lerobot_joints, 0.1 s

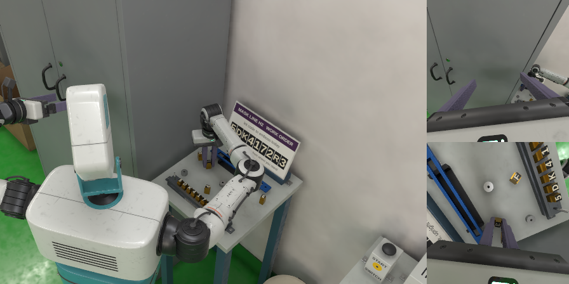R joints 82 22 -84 62 -98 89 -165, 587 -165 27, 0 0 -100, -41 91 0, 19. L joints 31 72 30 142 93 -82 -126, 392 257 404, 85 -38 -37, -26 -90 34, 128. Torso joints 360. Base. Camera -614 -406 1405, 68 13 -72, 24 -97 5
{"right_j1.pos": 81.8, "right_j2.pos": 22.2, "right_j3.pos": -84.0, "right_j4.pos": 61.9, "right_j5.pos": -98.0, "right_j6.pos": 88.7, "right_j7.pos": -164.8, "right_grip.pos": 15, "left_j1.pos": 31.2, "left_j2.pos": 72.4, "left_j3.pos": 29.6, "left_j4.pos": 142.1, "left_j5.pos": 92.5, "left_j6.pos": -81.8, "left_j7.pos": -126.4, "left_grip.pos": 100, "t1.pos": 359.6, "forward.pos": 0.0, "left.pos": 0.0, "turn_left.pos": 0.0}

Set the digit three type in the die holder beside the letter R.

{"right_j1.pos": 83.5, "right_j2.pos": 22.5, "right_j3.pos": -83.5, "right_j4.pos": 62.5, "right_j5.pos": -97.2, "right_j6.pos": 90.5, "right_j7.pos": -164.5, "right_grip.pos": 0, "left_j1.pos": 31.2, "left_j2.pos": 72.3, "left_j3.pos": 29.7, "left_j4.pos": 142.1, "left_j5.pos": 92.5, "left_j6.pos": -81.9, "left_j7.pos": -126.4, "left_grip.pos": 100, "t1.pos": 359.7, "forward.pos": -0.2, "left.pos": 0.0, "turn_left.pos": 0.0}
